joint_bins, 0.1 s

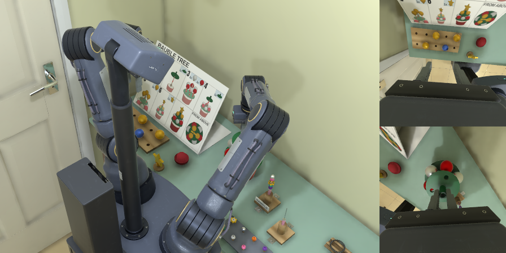R joints -20 52 18 77 -33 68 -2, 498 39 211, 0 0 -100, 79 -61 0, 17. L joints -7 -1 -42 107 -19 63 -27, 302 449 280, 0 0 -100, 2 -100 0, 55. Torso joints 556. Base. Camera -499 -785 1497, 47 54 -70, 76 -65 2

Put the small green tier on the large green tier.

128 129 127 129 127 125 129 0 128 128 128 128 128 128 128 128 128 128 128 128
